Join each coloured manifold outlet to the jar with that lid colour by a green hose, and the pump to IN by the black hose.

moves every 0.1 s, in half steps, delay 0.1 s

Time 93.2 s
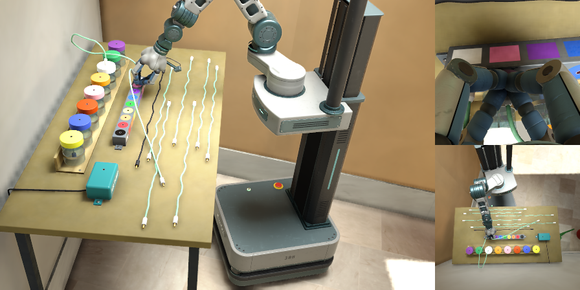C538 R440747668451587501431462439005t500490653i507500652m500514655r485500655e518636672

Rt500498501i502500501m500493497r508500497
Rt500493503i509500503m500500501r501500500
R502528502t500493503i508500503
R502532502t500497501i499500499m500492496r509500496
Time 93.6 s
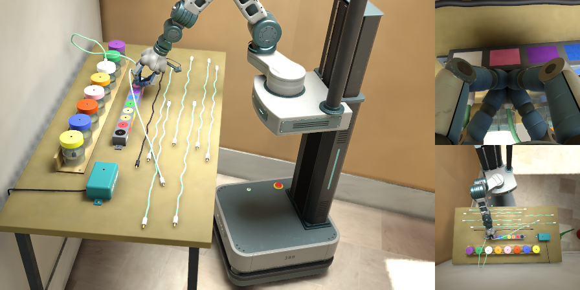C538 R440748668452588502430463439006t500490653i511500653m500514655r485500655e518636672

Rt500507496i484500490m500478487r523500487
Rt500516490i472500480m500466475r535500475
Rr534500475
hold
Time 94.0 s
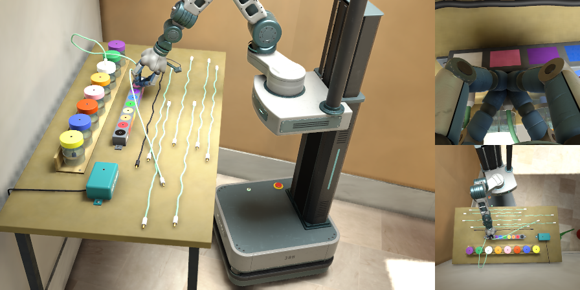C538 R440748668452588501431463439004t500491652i508500651m500514655r485500655e517636672

hold
R502526500
R500514500t500512493i479500486m500471480r530500480
R498502500t500501500i494500497m500486492r514500492
R498500500t500488504i512500504m500505500r496500500
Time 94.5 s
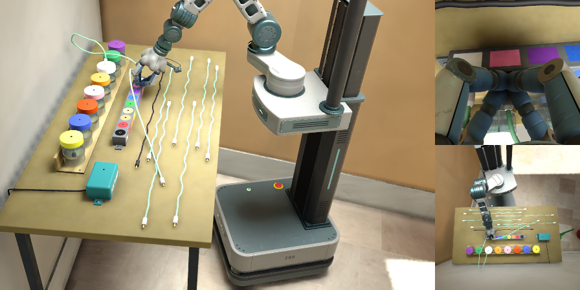C538 R440748668453588501430463439005t500491652i508500651m500514655r485500655e517636672

R496500500t500484505i517500505m500510502r490500502
R494494500502500502500t500484505i515500505m500512503r489500503
R492488503506500504500t500485506i513500505m500512504r489500504
R494488502508498505500t500488505i510500504m500509503
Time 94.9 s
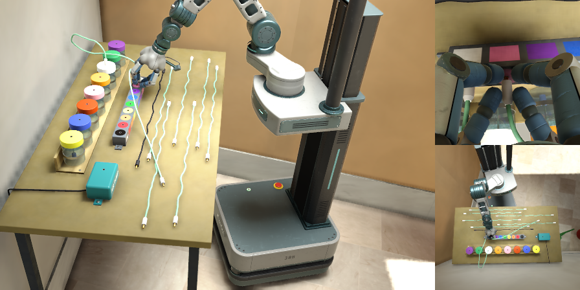C538 R440746668453588502430464438025t500479655i521500656m500523657r476500657e518635672

R496486502506498506500i506500502r499500500
R498490500504498504500i500500501r502500499
Rt500501500i498500499m500501500
Rt500505498i497500499m500499499
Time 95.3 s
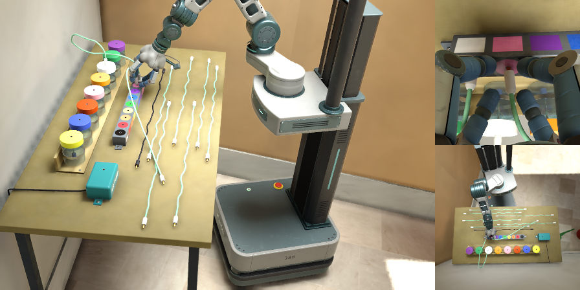C538 R439744669450587505432465436041t500470659i527500658m500529659r474500658e519634671

Rm500498499r501500500
Rm500498499
Rt500512500i488500500m500487499r512500500
R500502500i488500500m500487500r512500500
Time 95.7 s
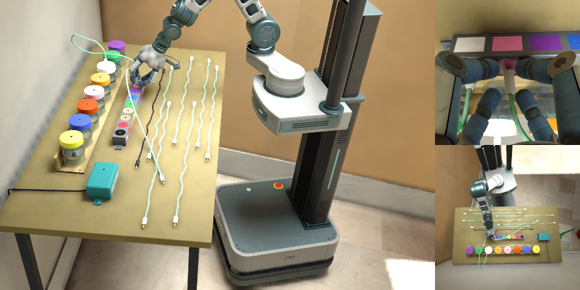C538 R439744669450587505432465436033t500475657i525500658m500527658r475500658e519634671

R500504500t500508500i492500500m500488500r508500500
R500508500t500508496i488500494m500487494r513500494
R500512502t500517490i474500484m500471483r528500483
R498516506t500523485i466500475m500461472r539500472
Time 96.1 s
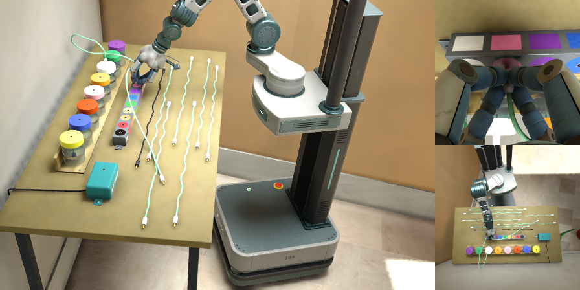C538 R438744668450586505432464436011t500489656i511500655m500518658r484500658e519634671

R501518508t500521486i468500476m500460471r539500471
R502522506t500521485i466500473m500458468r541500468
R502526506r540500469
R502528506i467500474m500459469
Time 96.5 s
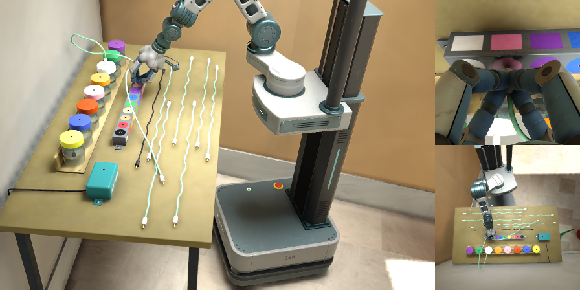C538 R438745669449586505433463436007t500492654i509500654m500517658r485500657e518635671

R504534506t500520486
R504538506i467500473m500459468e484518499
R504540506t500521486m500458468r541500468e484520499
Ri466500473
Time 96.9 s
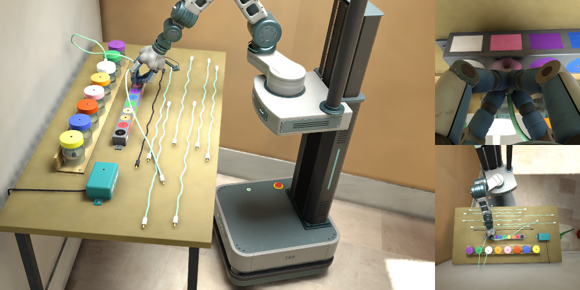C538 R438745668448585505433462436007t500492654i509500654m500517658r485500657e518635671

R504540506501502492500t500521485i466500472m500457467r542500467
hold
Rm500458467
R505536508
R507522509t500522485m500457466r542500466
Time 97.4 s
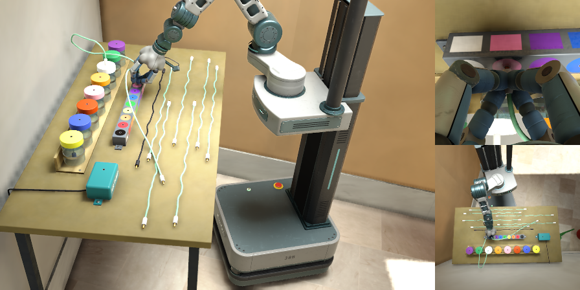C538 R438745668447585505433462436007t500492654i508500654m500517658r485500657e518636671

R509510511
hold
R507518508
R507524508t500521485i466500472m500458467r541500467
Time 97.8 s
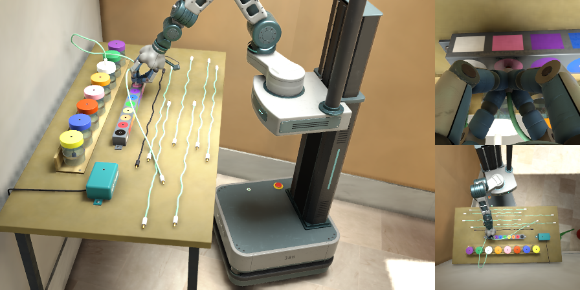C538 R438744669449586505432463436006t500492654i509500654m500517658r486500657e519635672

R507530508m500458468r541500468
R507536508t500521486i466500473
R505534508r540500468
hold
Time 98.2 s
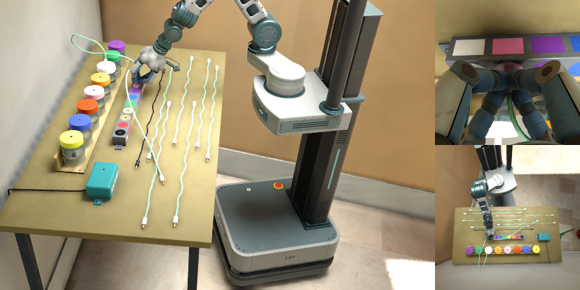C538 R438746669448585505433463436006t500492654i509500654m500517658r486500657e518636671

R505534508i467500473m500459468
Rt500520486r540500469
Ri467500474m500459469
hold
R503524508t500521486i466500473m500458468r541500468
R503508508
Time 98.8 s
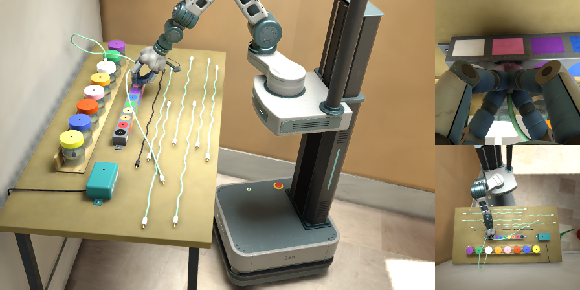C538 R439746669448585505433462436006t500492654i509500654m500517658r486500657e518636671

R503498508
R502494506i466500473m500459469r540500469
R502494506t500520486i467500474m500460470r539500470
R502498506t500519487i468500475m500461471r538500471
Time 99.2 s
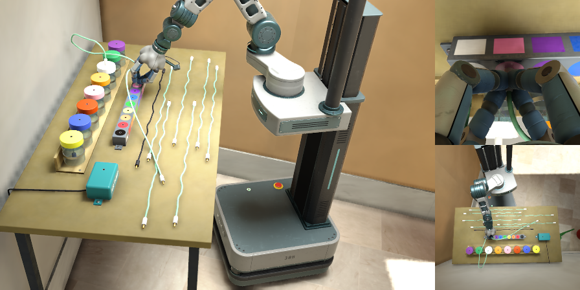C538 R439745669450587505432465436006t500492654i509500655m500517657r486500657e519635671

R502500506t500518488i469500476m500462472r537500472
Rm500462473r536500473
Ri470500477
Rt500517488
Ri470500478m500463474r535500474
R502500504t500517489i471500478
R500500502t500510494i480500486m500473483r525500483
R500498500t500495500i499500497m500491494r506500494
R512488501t500485503i513500502m500506499r491500499
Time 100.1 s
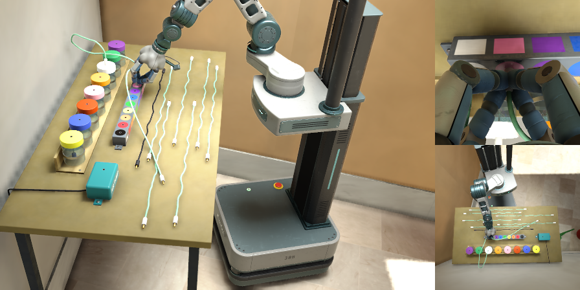C538 R439745669450587505432465436007t500492654i509500655m500517658r486500657e519635671

R530472500t500485503i514500503m500508500r489500500
R559456489492504497500i512500503m500509501r488500502
R576450470484508495500r494500502
R577458440475514490500m500501500r499500500
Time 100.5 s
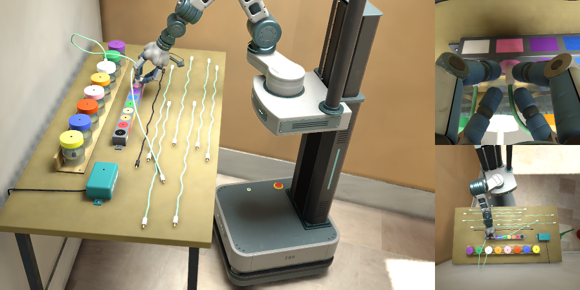C538 R445740668451587504431464438029t500476657i522500657m500524657r476500657e526631672

R571470414469518486500m500499500r501500500
R554480391463522483500r501500500
R537486383458526479500
R524492376456528473500
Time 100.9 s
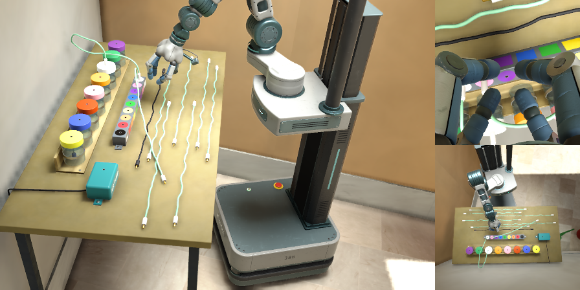C538 R459733652457590492421458455031t500475657i524500657m500525658r475500657e538626672

R516494374453530470500
R514496376455530467500e458514479
R513498381455530465500e452518480
R511500383457530461500
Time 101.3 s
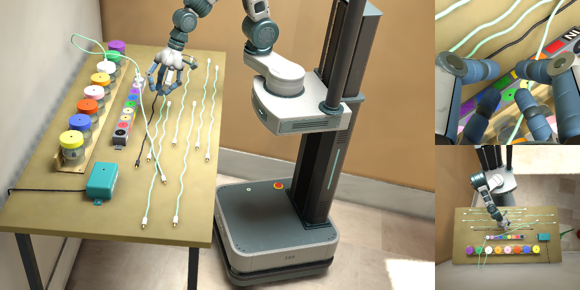C538 R463731626471591471407466486031t500475657i525500657m500525658r475500657e533626668

R507502381459530459500
R507504379460528457500
R509506379462528455500
R508508377464526453500
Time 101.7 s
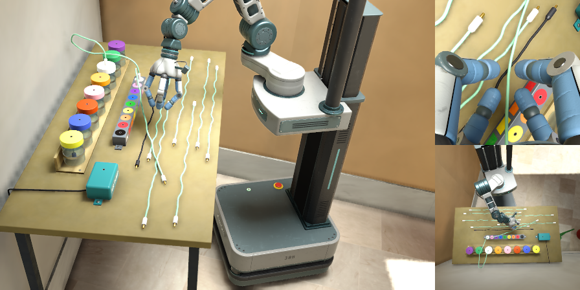C538 R465731602487585450401493513031t500475657i525500657m500525658r475500657e521631662

R508512375466524453500
R510518375470522454500
R510524375472518456500e429562437
R510534379477516460500e432568431
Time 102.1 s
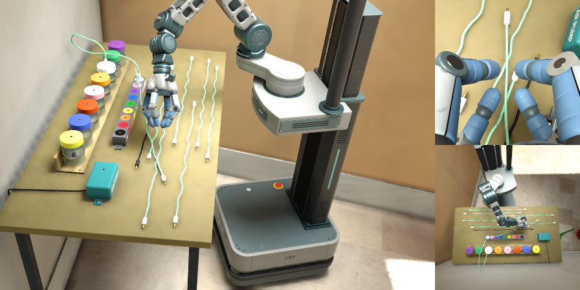C538 R467733576503573432408529528031t500475657i525500657m500525658r475500657e506638651

R509542391481512465500
R508544417488508477500
R506542445491506487500
R504526474495504492500
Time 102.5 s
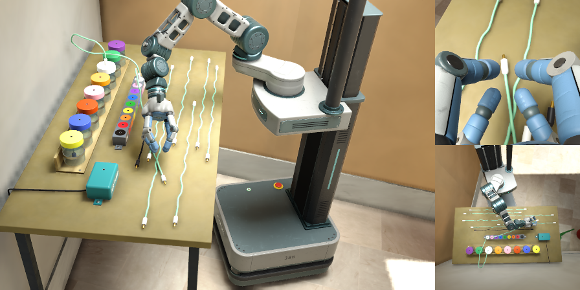C538 R470741554514563423421554530031t500475657i525500657m500525658r475500657e494651637

hold
hold
hold
R503512484506494504500
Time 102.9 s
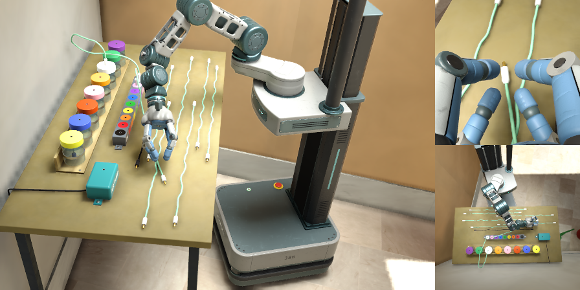C538 R470744550514561422423557530031t500475657i525500657m500525658r475500657e491654634

R507526465512488505500
R512538453514486505500
R511542457514486505500
R508538469510490503500
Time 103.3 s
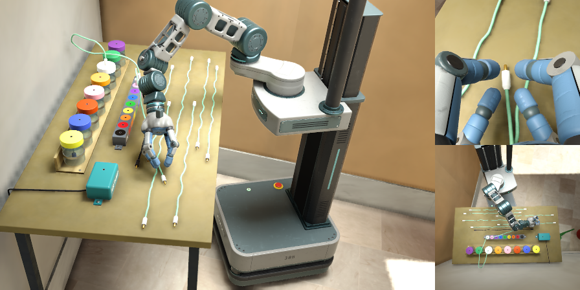C538 R471748545518566427420553528031t500475657i525500657m500525658r475500657e491656628

R505532482
R502526494
R500516500
R502512502
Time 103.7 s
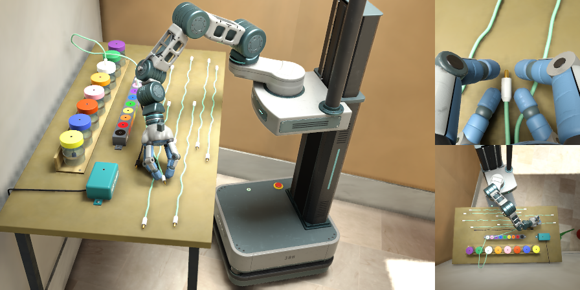C538 R472755540520569431418551527030t500475657i525500657m500524657r476500657e489661622

hold
Rr496500501
R502508500m500504502r495500502
Rm500505502
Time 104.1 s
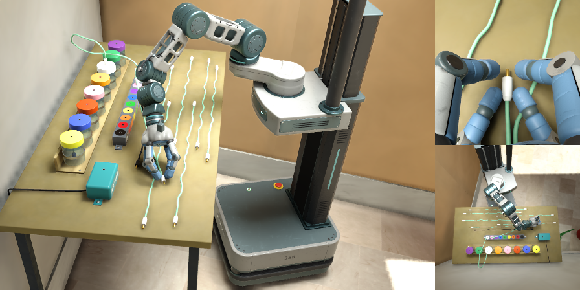C538 R472756541520569431418550527028t500475657i525500657m500522656r479500656e489661622

Rr494500502
Rt500505500i494500500m500499502r501500502
R500510500t500503500i498500499m500502501r498500501
R498512500500502498500t500504499i493500498m500496499r504500499
Rt500506497i490500496m500492497r508500497
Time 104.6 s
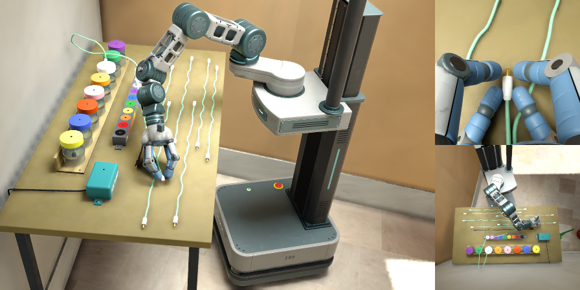C538 R472756541520569431418550527023t500478657i522500657m500520656r480500656e489661622

hold
R502504500
R502496500t500501500
R502484500m500493497
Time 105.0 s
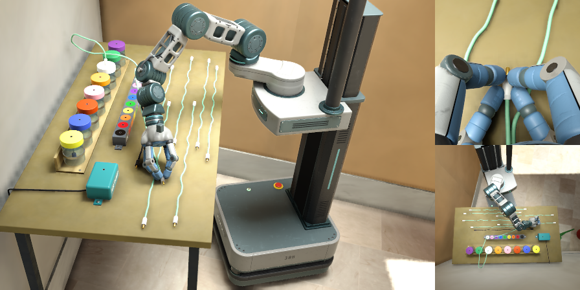C538 R472756541519569430418551528015t500484655i513500654m500518656r482500656e489661622

R502466500m500493497r507500497
R496444506t500501500
R493434511
R493454511
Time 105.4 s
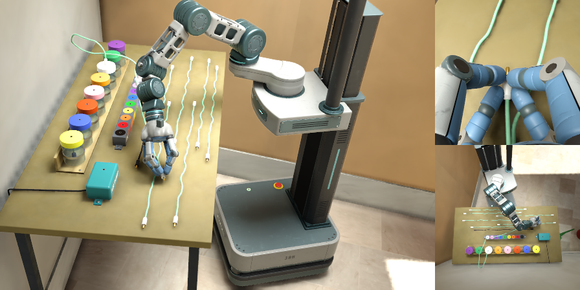C538 R472750541520569430419551528015t500484655i512500654m500518656r482500656e490657623

R496482504
hold
hold
hold
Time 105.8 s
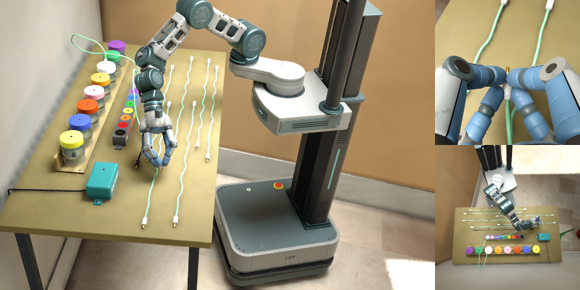C538 R471744542520569430419551528014t500485655i512500654m500518656r482500656e492653625

hold
hold
hold
hold
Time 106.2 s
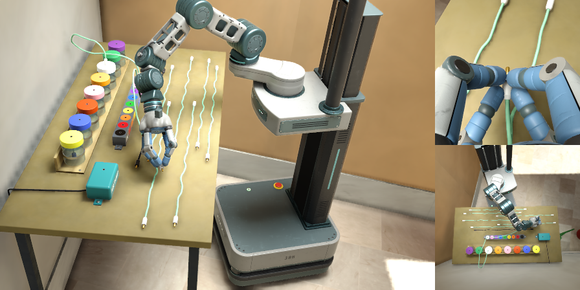C538 R471744542520569430419551528014t500485655i512500654m500518656r482500656e492654625

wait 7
R496480504
R491458513502498504500
R479436534505496514500e527462538
R468424555508492525500
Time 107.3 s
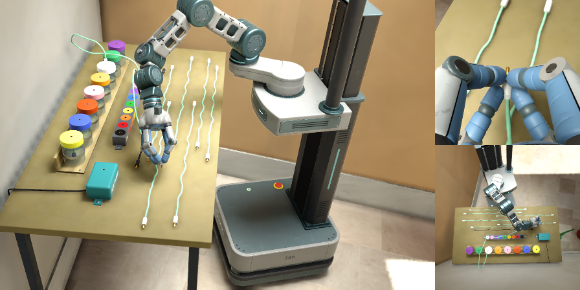C538 R470740543519570431418550527014t500485655i512500654m500518656r482500656e493651627

R458422576511486535500
R455430588515482543500
R453438596520480549500
R458442602524476552500
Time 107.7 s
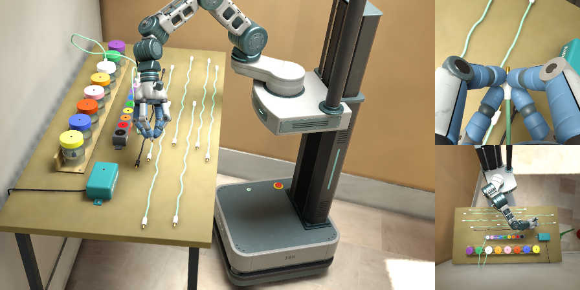C538 R462725558508578438407527523014t500485655i512500654m500518656r482500656e502641638

R460448601526474552500
R462454597528474552500
R463460593532474552500
R461464591534474549500
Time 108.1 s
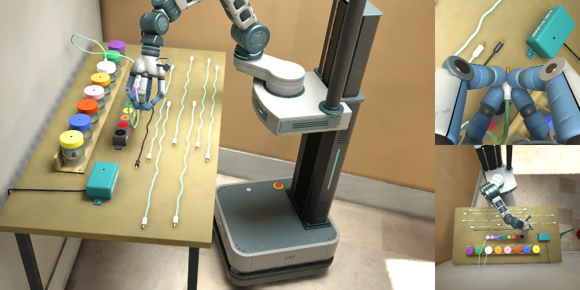C538 R453714579486586451401489507014t500485655i512500654m500518656r482500656e515631649

R457470592536474547500
R453476592538474545500r507500497
R447482590540474545500
R439490589542474545500
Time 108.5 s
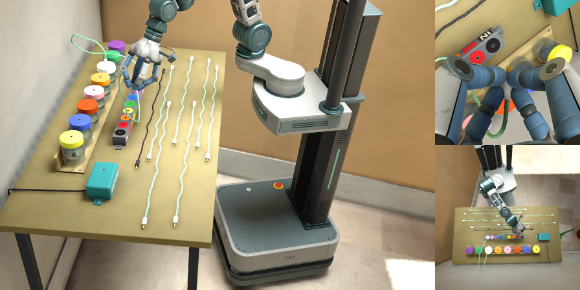C538 R444707599464588468411457483014t500485655i512500654m500518656r482500656e525627656

R425502586543474543500
R414516583545476539500
R406534574545480537500e459524485
R403548562543482535500e446534478
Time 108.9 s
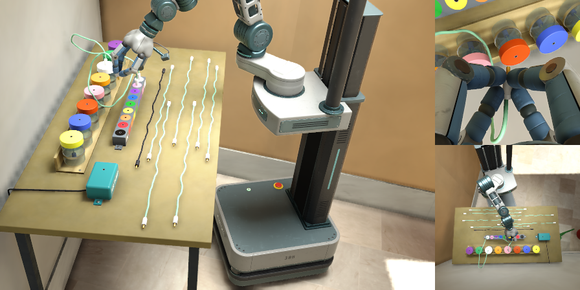C538 R429707617444581485432444453014t500485655i512500654m500518656r482500656e525627657

R412560549538484527500
R424568534530488522500
R449562518517494515500
R475550508509498507500
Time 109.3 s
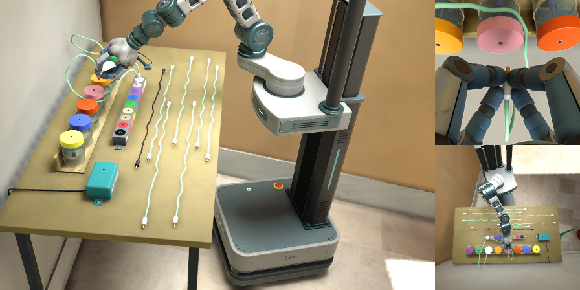C538 R411718628430572498449448431014t500485655i512500654m500518656r482500656e513635653

R490528503
hold
R500502500
hold
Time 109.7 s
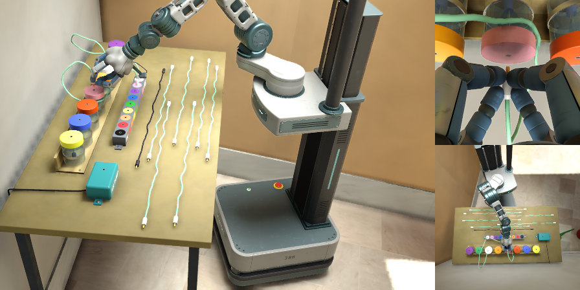C538 R407725630428570500451449429014t500485655i512500654m500518656r482500656e509638650

hold
hold
R500506498500500502500
R498512498502498504500
R498516498502498504500
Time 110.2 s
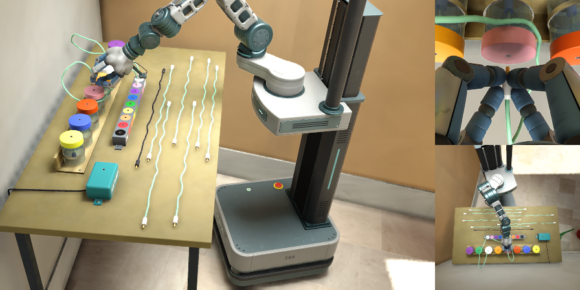C538 R407725630428569500451449429014t500485655i512500654m500518656r482500656e508638650

R500516500
R500514500
R500510500
R498508500
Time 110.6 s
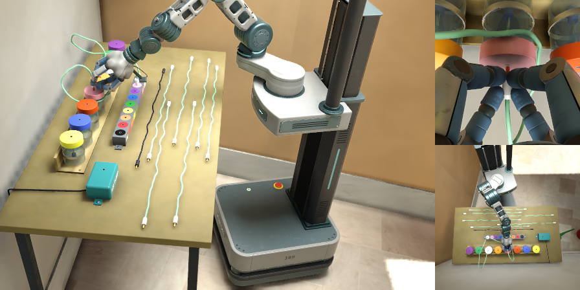C538 R407728629427568500453449428014t500485655i512500654m500518656r482500656e507640649

R500510500
hold
hold
hold
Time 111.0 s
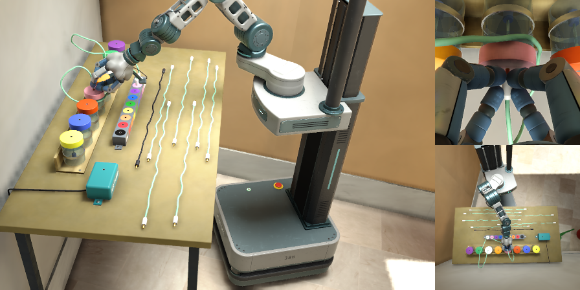C538 R407729629426568500453449428014t500485655i512500654m500518656r482500656e506640649

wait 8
R500508500t500503498i494500497m500488494r513500494
R500512500t500506497i490500495m500484492r517500492
R500518500i491500495m500484492r517500491
R500520500t500502499i496500498m500487494r514500493
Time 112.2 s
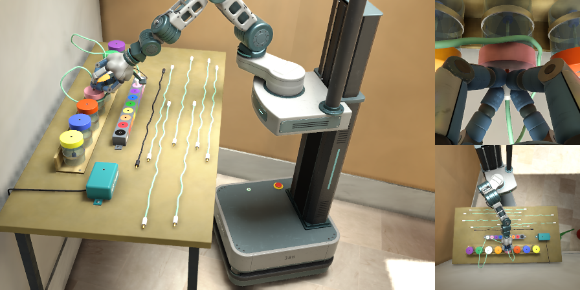C538 R407730629426567500453449428011t500487654i509500652m500517656r482500656e506640649

R500516500t500496502i506500503m500496499r504500498
Rt500494503i508500504m500499500r502500500
Rt500495502
Rt500500501i497500499m500491496r510500496
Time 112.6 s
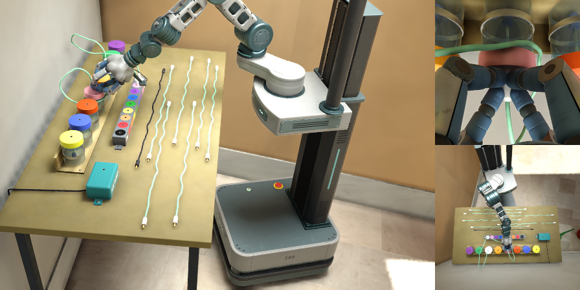C538 R407731629426567500454448428012t500487654i512500654m500518656r482500656e506641648

Rt500504498i490500494m500484492r517500491
Rt500505498i489500494m500483492r518500491
R498504498t500499500i497500498m500491495r509500495
R496496498500502494500t500491503i508500503m500503500r497500500
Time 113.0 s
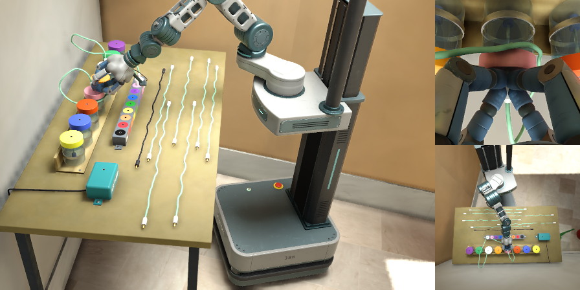C538 R407731629426567500453449428007t500489653i509500653m500515655r485500655e506641648

R492490499498502480500t500487504i515500504m500509502r491500502
R490484499499500466500t500487505i513500504m500511503r489500503
R488482501499500460500t500488504i509500503m500511503r489500503
R490484501499500462500t500492502m500508502r492500502
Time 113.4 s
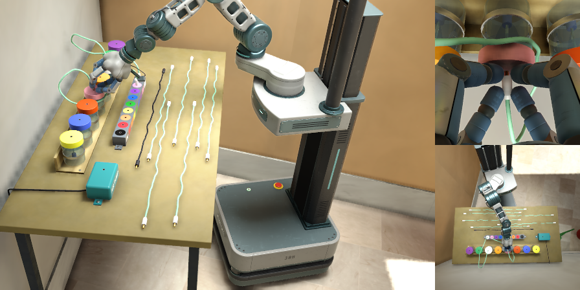C538 R406730629435576500447455429023t500479656i520500656m500521656r479500656e504640649

R496490500498500476500t500498501m500501501r499500501
Rt500502500r501500500
R500498502500500498500t500503499r502500499
Rm500498499
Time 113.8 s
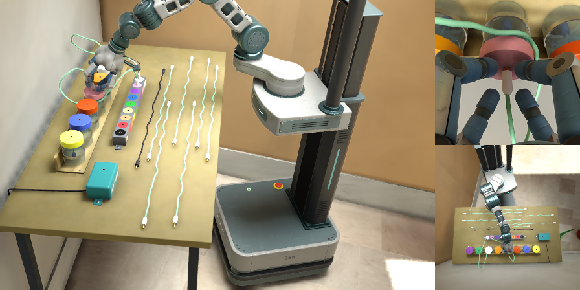C538 R405728629450587499439464429034t500473658i524500657m500526658r474500658e500641649

Rr501500500
Rt500501500i499500500m500498499r501500500
R500502498t500512500i488500500m500488500r512500500
R500504498r512500500
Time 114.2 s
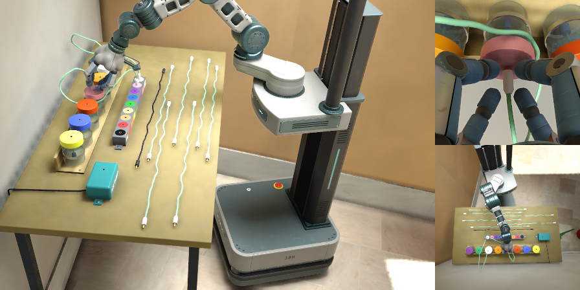C538 R405728629450587500439465429029t500476657i523500658m500524657r476500658e500641649

R502506500t500503499i494500498m500495498r506500498
R502510500t500508494i485500490m500483489r517500489
R502514502t500516488i473500480m500469478r531500478
R504514502t500522484i468500473m500462470r539500470
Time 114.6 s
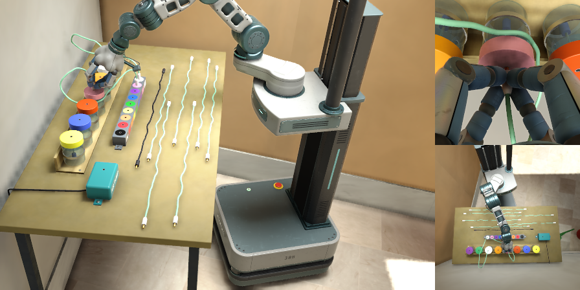C538 R405728629449586499439464429010t500488654i509500653m500517656r483500656e500641649

R506520504t500520486i471500476m500461470r539500470
R504524504502500498500t500519488i472500477m500462471
R504530502
R506534504
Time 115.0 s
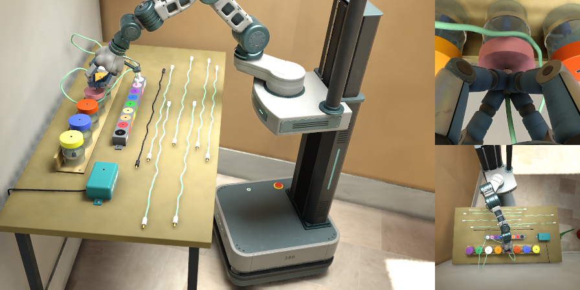C538 R405729629448585499440463429007t500490652i506500651m500516655r484500656e500641649

R504536502
R504540502t500519487
R504542502
hold
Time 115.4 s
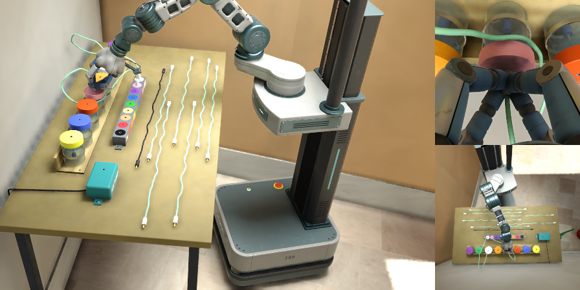C538 R405730629447585499440462429007t500490653i506500651m500516655r483500656e500642648

hold
R504520502
R504502502
R504496502
R504492502
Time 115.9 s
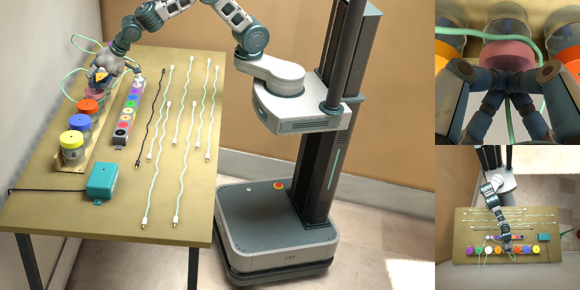C538 R405729629448586500440463429007t500490653i506500651m500515655r484500656e500641649

R504496502
R502500502
hold
hold
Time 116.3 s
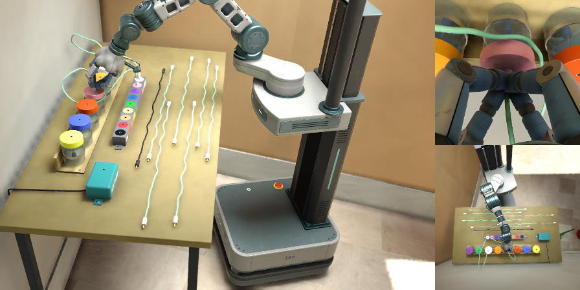C538 R405729629450586500439464429006t500490653i506500651m500515655r484500656e500641648

R500500500t500516489i476500481m500466475r535500474
R500498498t500505497i491500494m500482489r520500488
R516486501t500491503i511500504m500502500r500500499
R538472501498500498500t500486504i518500506m500509502r492500501
